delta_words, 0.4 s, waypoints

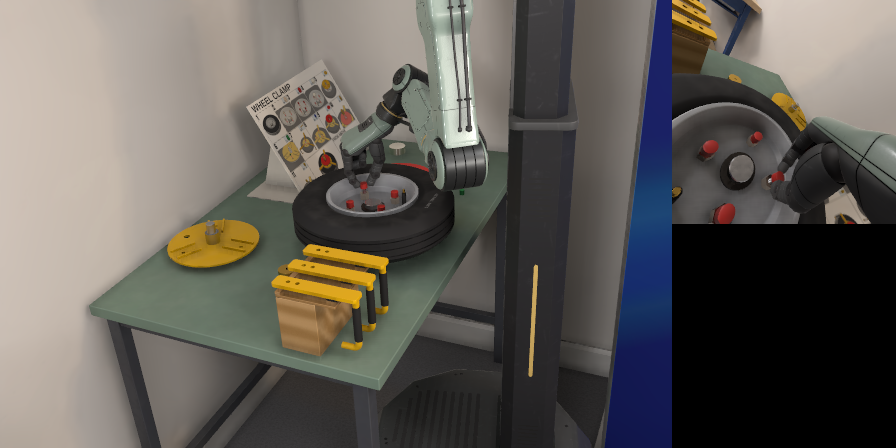R 2 774 1650, -2 99 13, -99 -1 -11, 4, tips 20 39 148, 21 72 150, 8 53 79, -13 50 71. Base. Camera 1647, -4 47 88, 100 8 0

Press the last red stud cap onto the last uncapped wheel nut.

R down 5 close 4t500504499i500495499m500500500r500500500 B500500500
